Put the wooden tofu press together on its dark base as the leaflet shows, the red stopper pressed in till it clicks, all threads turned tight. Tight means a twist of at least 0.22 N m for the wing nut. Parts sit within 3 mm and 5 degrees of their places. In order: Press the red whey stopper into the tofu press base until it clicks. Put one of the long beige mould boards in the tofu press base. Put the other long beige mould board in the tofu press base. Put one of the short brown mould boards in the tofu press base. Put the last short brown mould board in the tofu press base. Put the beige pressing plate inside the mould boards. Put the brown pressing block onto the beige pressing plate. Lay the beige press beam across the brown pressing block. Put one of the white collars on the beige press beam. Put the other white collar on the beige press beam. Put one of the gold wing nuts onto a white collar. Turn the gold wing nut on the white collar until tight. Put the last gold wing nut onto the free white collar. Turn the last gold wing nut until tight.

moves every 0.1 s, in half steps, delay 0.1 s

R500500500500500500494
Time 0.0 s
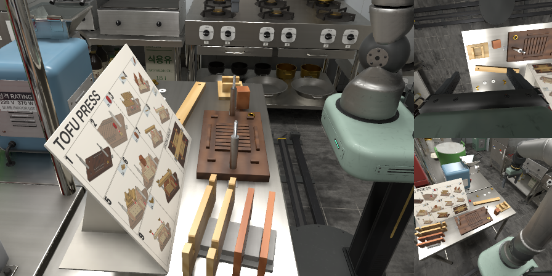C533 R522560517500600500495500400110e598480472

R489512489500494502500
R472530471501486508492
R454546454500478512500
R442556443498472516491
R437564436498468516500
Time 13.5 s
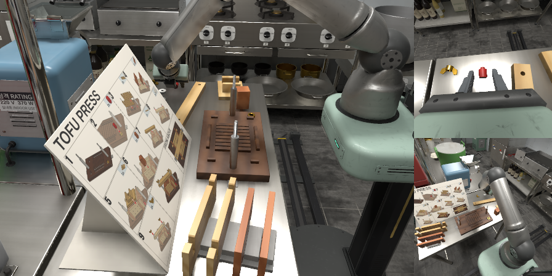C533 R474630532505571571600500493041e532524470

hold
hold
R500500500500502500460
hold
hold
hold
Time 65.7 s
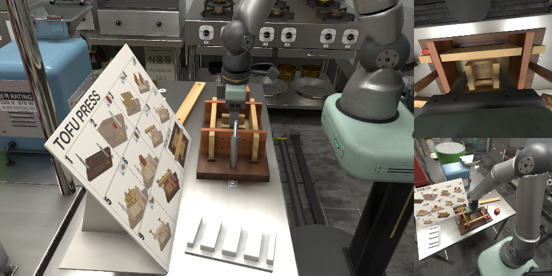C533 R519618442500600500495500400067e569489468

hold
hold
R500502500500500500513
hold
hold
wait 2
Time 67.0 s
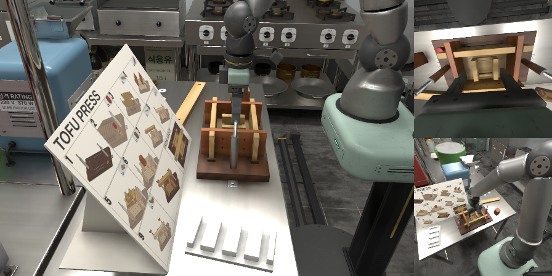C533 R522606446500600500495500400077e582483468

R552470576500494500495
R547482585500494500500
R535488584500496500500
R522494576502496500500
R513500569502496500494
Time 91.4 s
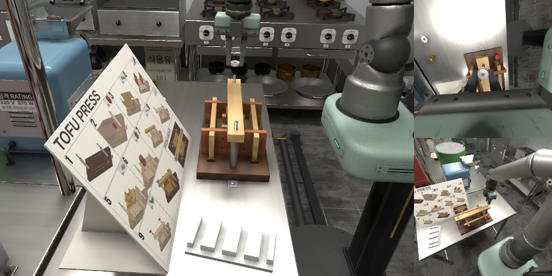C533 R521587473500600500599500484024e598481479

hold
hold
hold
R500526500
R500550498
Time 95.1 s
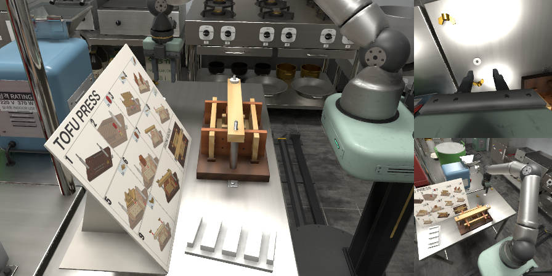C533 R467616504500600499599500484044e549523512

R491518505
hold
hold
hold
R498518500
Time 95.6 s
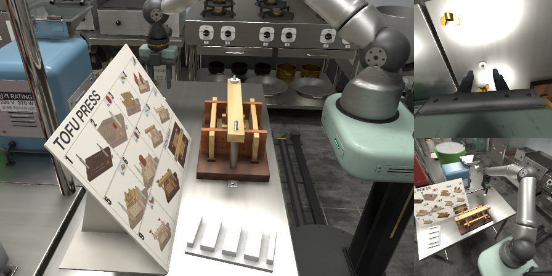C533 R465619505500600500599500484044e548525512

R498538500
R500546500
R502544500
R500534500
R500524500
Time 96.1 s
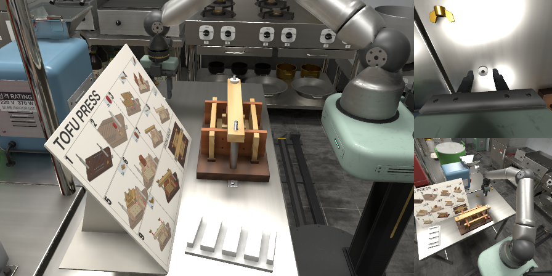C533 R465630506500600500599500484044e545530513

R500512500
hold
hold
R500500500500500500460
R500500500500500500460
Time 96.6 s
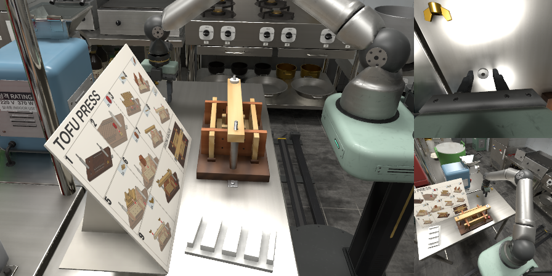C533 R465632506500600500599500484040e545531513

R500500500500500500461
hold
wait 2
R501474496
R508448485
R523438459
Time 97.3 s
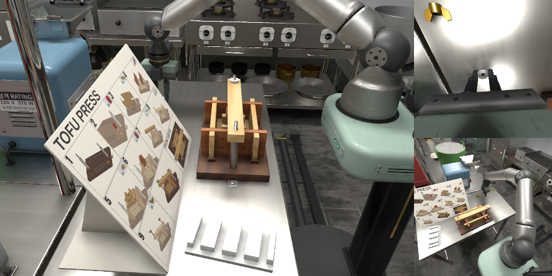C533 R465628505499600500599500484023e546527512

R538442435e530442480
R546448419e531442474
R551454415e530442468
R551462411500500498500e528446464
R553466410e525452462
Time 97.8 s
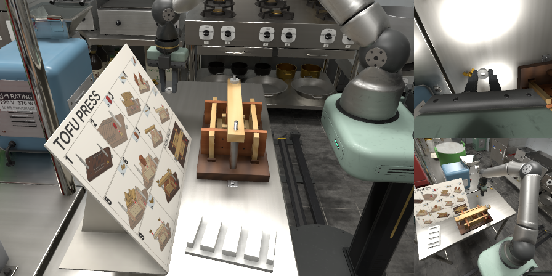C533 R476613485499600500599501484023e555511504

R553468408
R553468408
R553468408
R553468408
R553466408
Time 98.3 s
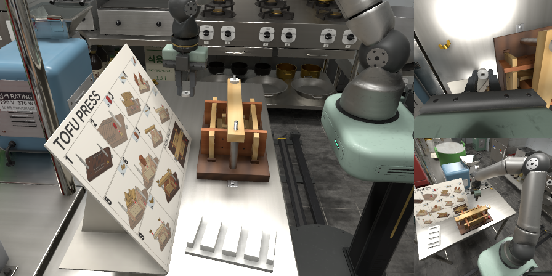C533 R491604459500600500599501484023e562498491

R553468408
R553468408e523474463
R551468411
R553468410
R551468409
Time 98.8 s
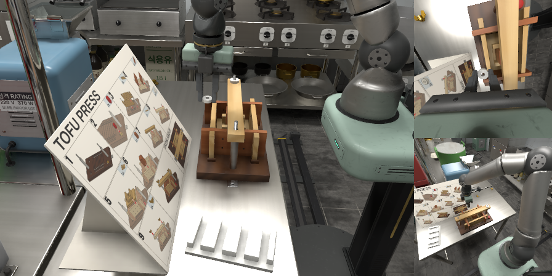C533 R505595434500600500599500484023e569491479

R551468413
R548470419
R536478437
R523486457
R511492478
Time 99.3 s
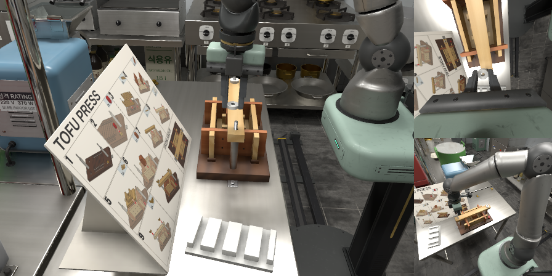C533 R517588413500600500599500484023e573487470

hold
R500500500
hold
hold
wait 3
R500528500
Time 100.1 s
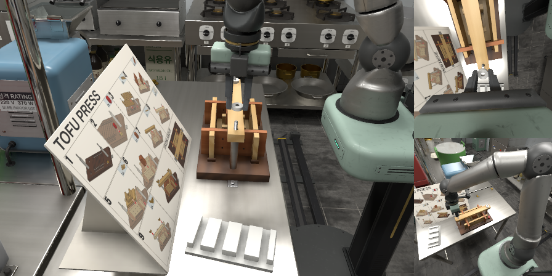C533 R518587411500600500599500484023e573487470

R500550500
R498544498
R500526500
R500522502
R500522500
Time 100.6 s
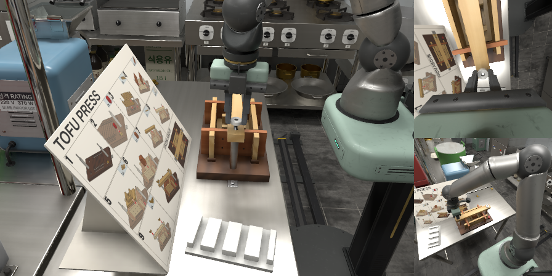C533 R518597411500600500599500484023e567490470

R500518498e484508502
R500512500e486506504
R500506502e494504501
hold
hold
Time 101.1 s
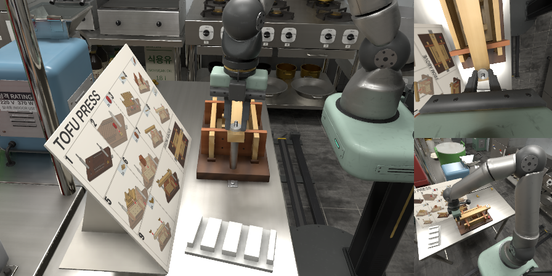C533 R518600411500600500599500484023e565491470

R500504500
R500504500500500500515
hold
hold
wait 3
R498474502502500500500
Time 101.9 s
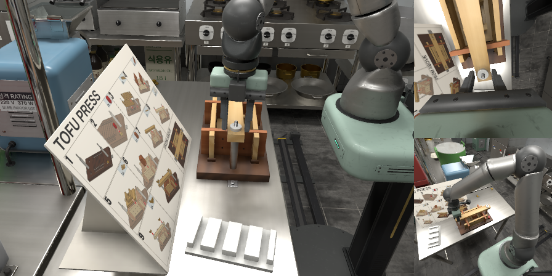C533 R518600411500600500599500484038e565491470

R495450511
R479454543508500499500
R460472576516502498503
R450486593520502497500
R452492597520502497500
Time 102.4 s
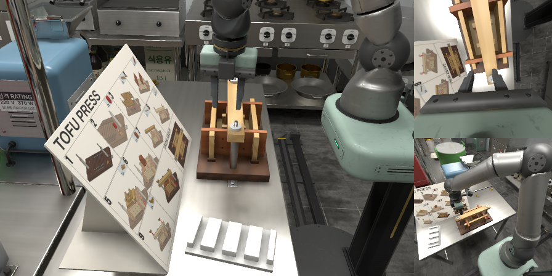C533 R510591426501599510599500484041e569489473

R450498597520502495500
R448500598522502495504e475518521
R450500597522502497500e475520521
R450498597520500497500
R450498597520500497500
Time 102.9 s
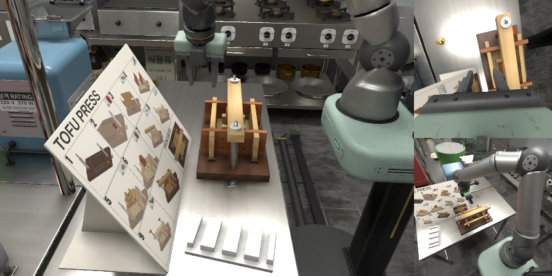C533 R497590453506596528598500482045e563494478

R448498598522502497504
R450498597522502497500
R450498597522502497500
R450498597520502497500
R448500596520500497503e464532519
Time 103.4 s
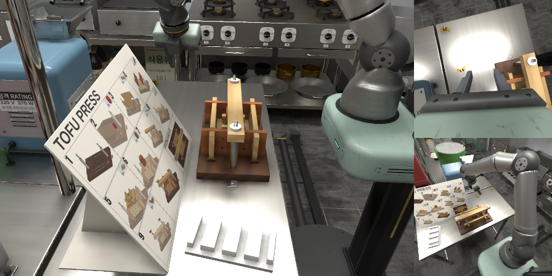C533 R483589480510588546598500480049e555501482

R450508595522500497500e460538517
R452518593522502497500e457542514
R453530587522502497500e455550512
R455542585522500497504
R457550584520500497500
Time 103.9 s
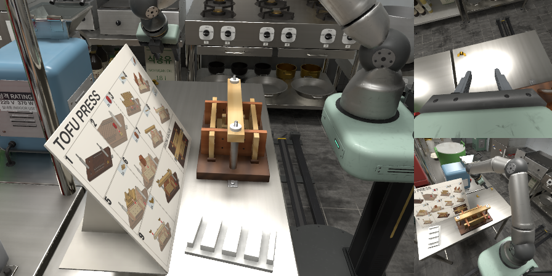C533 R470596506514577562598500479056e543514486

R456552582520500497500
R456554580520500497500
R456556578520500497503
R458552576520500495500
R461548570518500498500
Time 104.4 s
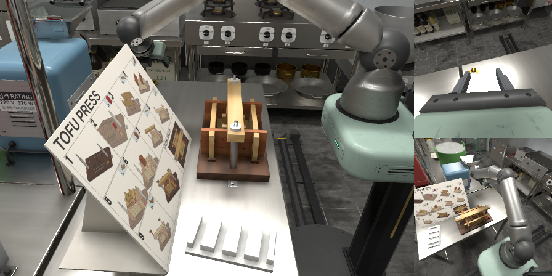C533 R459610529518564575597499477059e530534488

R471538552514500498500
R480526535510500499500
R488512518
hold
hold
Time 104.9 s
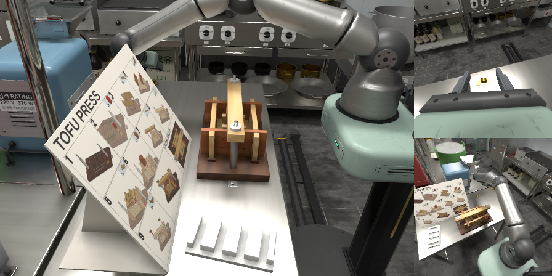C533 R454616537519558579597500477059e526545488

hold
R500502500
hold
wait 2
R498522498
R498544498e490532503
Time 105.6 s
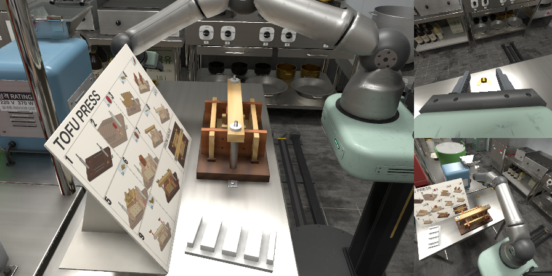C533 R454618537519558579597500477059e525546487

R498552500e489538506
R500548500
R500538500
R500526500
R500512500
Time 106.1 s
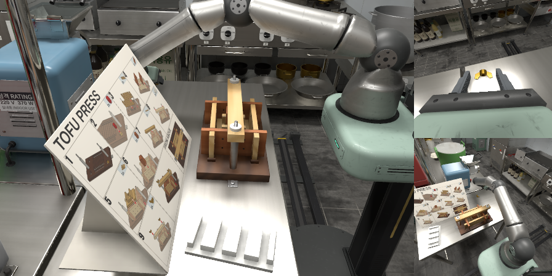C533 R454629537519558580597500477059e523554488

R500506498
hold
hold
R500500500500502500460
R500500500500502500460
R500500500500500500460
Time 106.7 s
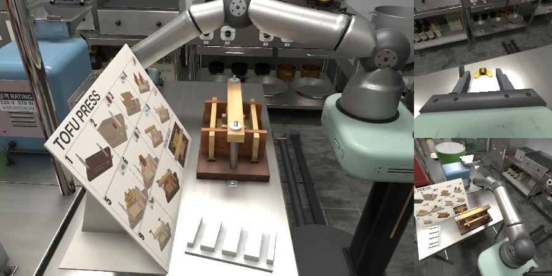C533 R454630537520558579597500476043e523555488

R500500500500500500490
R500500500500500500490
R500500500500500500490
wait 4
R506476497498500500500
R513454494494500501500
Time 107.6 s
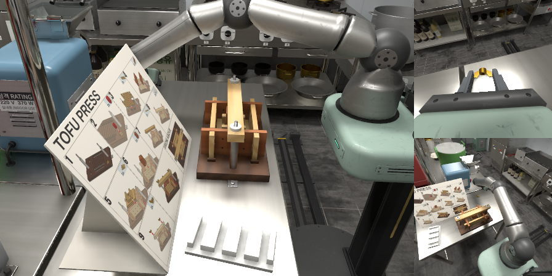C533 R454628537519558579597500476043e524553488

R536454485482498504500
R557468474471498506500
R571472469465500509500e565396550
R570476467465500507500e571408551
R570476465465498507500
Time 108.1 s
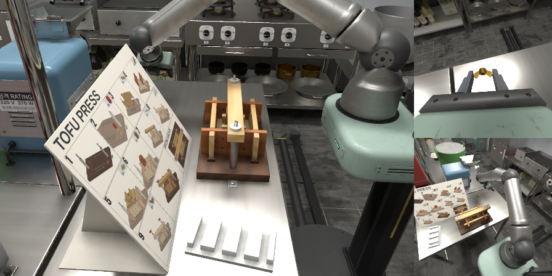C533 R469618530514577563598500478043e538526498

R570476463463498507500
R569476459463500507500
R565474455463500507500
R562472452463498507500
R560472448463498507500
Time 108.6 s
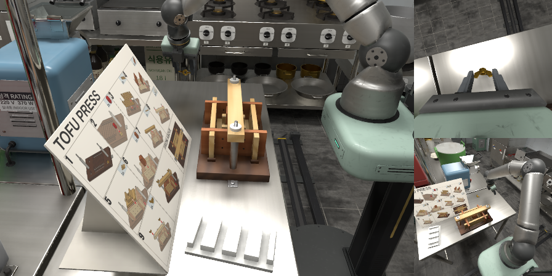C533 R487611518506594534598501480043e560507505

R559472446462498505500
R559472446462498505500e578468522
R559470446462498505500e578472522
R559468444463498507500e577474518
R559468442463498507500e577478518
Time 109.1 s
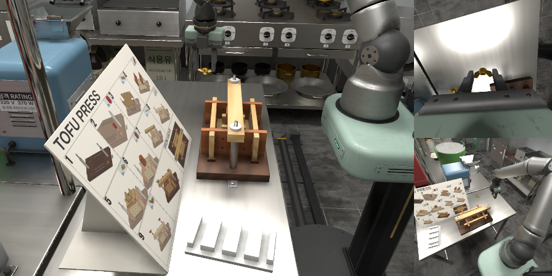C533 R504603503499600500598501481043e581497509

R559468444462498505500
R557468446462498505500
R557466446462498505500
R553468445462498505500
R545470442462498505500
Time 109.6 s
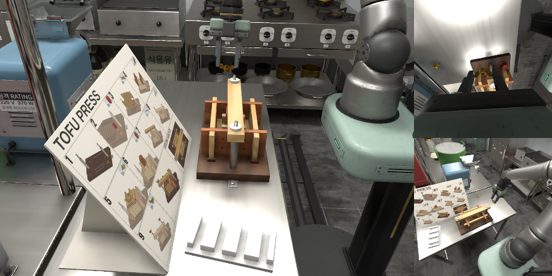C533 R519594488494594467599500483043e601494514

R527474442462498505500
R509480444466498504500
R492488455474498503500
R488492467482500504500
R490496483490500501500
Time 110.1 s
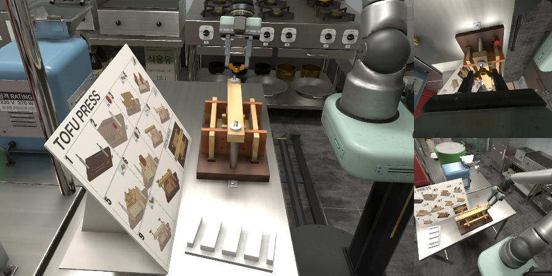C533 R521590474491582444599500484043e606501524

R497500496496500501500
R498500500
hold
hold
hold
hold
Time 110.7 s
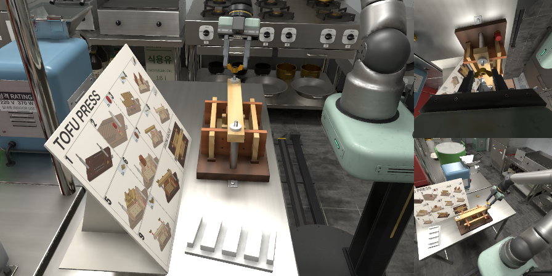C533 R521590474491581443599500484043e606502525

hold
R500508500498500498500
R502516498
R500520498498500498500
R500518500
R500516502
R500520502
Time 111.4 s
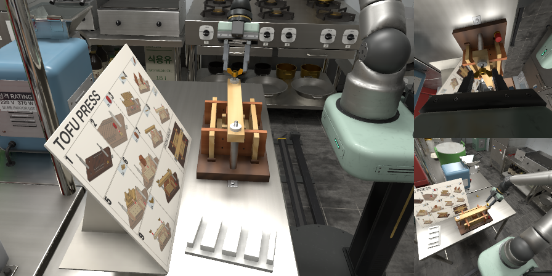C533 R521593473492580440599498484043e604505527

hold
hold
R498504500502500502514
hold
hold
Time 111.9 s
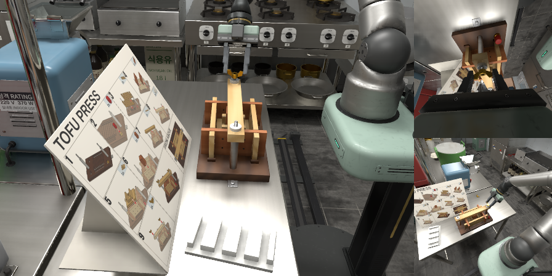C533 R521595473492580441599498484056e603505527

hold
hold
hold
R500498500510500499500
R500498500520500497500
R499496496530500496500
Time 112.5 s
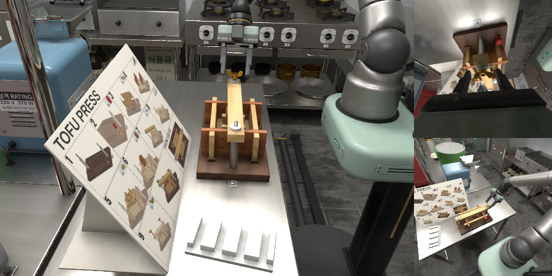C533 R521595473492584446599499484057e602501522

R500496498536500495500
R499496496536500497500
R500498498536500497500
R500498500538500495500
R500498500537500493500
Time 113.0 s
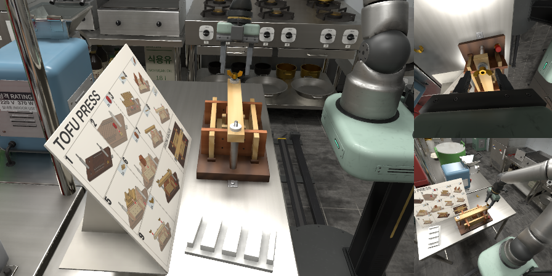C533 R521594473496597476599500484057e597487498

R500500500531500494500
R500500498526500497500
R498500486518500498500
R495500474
R477500479502500500500
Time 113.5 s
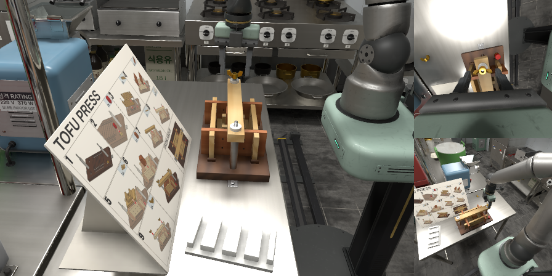C533 R521594470500600500599500484057e593484487

R462500489
R457500498
R461500507
R469500524500508500500
R477500539500514500500
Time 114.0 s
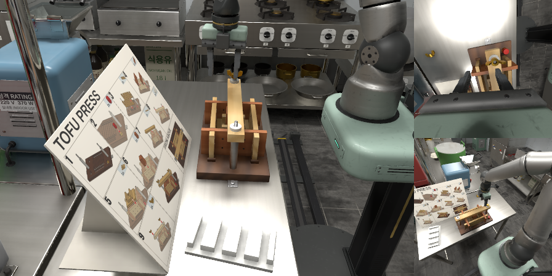C533 R511594470500600500599500483057e584488492

R494500549500516502500
R513500553500518502500
R532500542502518500500e532490496
R541502519500516500500
R537502489500516500500
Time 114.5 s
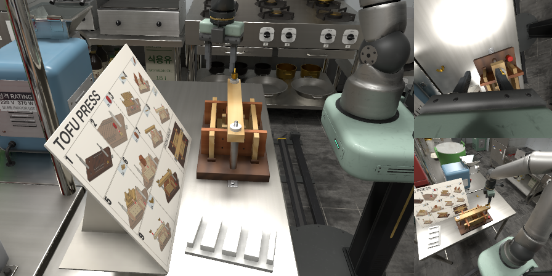C533 R513594481500600500594500467056e590486492

R528500470502516498500
R504500457500516498500
R480500454500518500500
R466500472500518500500
R461500497500518500500
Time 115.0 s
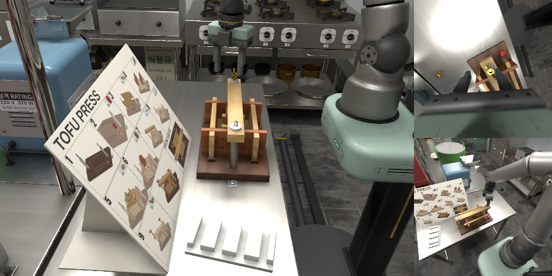C533 R515594473500600501588500452057e588485488

R471500524498518500500
R483500539500516500500
R494500531
R498500512500502502500
R500500502
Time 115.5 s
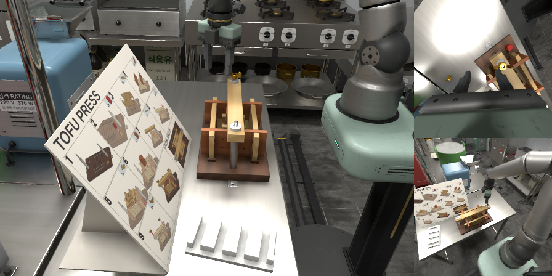C533 R510594479500600500581500441057e585487491

R500500500500500500500
hold
R503500504
R516500518500508500500
R535500534500514500500
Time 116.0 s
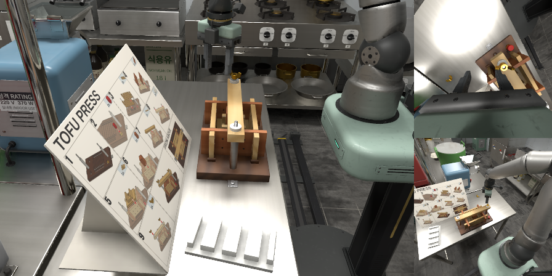C533 R510594479500600500580500441056e586486490

R548500526500516500500
R547502506502516500500
R532502480502518498500
R515500464500518498500
R489500459498516498500
